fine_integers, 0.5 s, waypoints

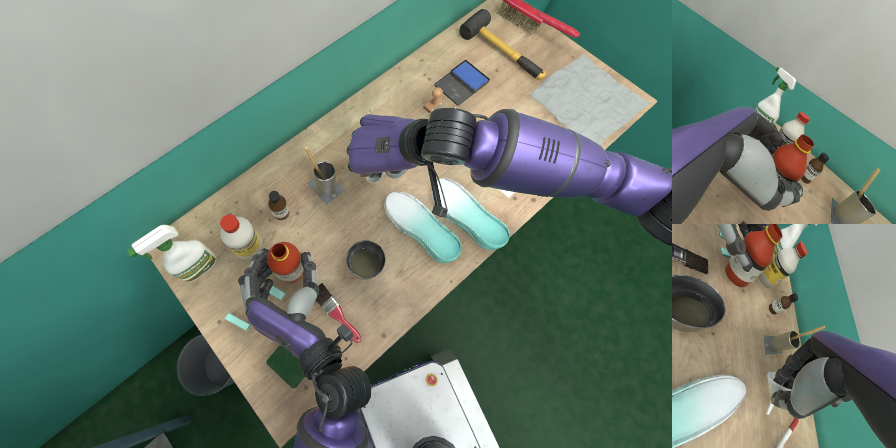R 883 -93 108, 25 -33 -91, 52 84 -16, 2, tips 26 63 218, 42 90 220, 11 93 219, -17 71 103, -37 71 93. L 738 234 104, 85 -35 -39, -38 -92 0, 72, tips 27 -31 218, 37 -129 219, 7 -130 219, -22 -127 213, -48 -127 191. Camera 467 182 996, 33 -11 -94, -36 -93 -2
88346,-9305,10824,7199,26849,-3703,245,2615,6314,21784,4181,9011,21960,1141,9345,21889,-1676,7138,10335,-3738,7097,9314,73755,23365,10353,24083,-4761,15929,7226,2651,-3066,21770,3672,-12873,21948,668,-12951,21932,-2163,-12700,21276,-4803,-12722,19076

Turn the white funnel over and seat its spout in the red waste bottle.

85619,-4328,20356,7177,28456,806,0,2711,7278,21473,4033,8460,21765,1093,8887,21686,-1791,7356,9836,-3750,7215,8935,73738,23369,10349,24092,-4746,15927,5749,2602,-3972,21670,3662,-12422,21895,673,-12721,21855,-2156,-12575,21261,-4802,-12700,19075
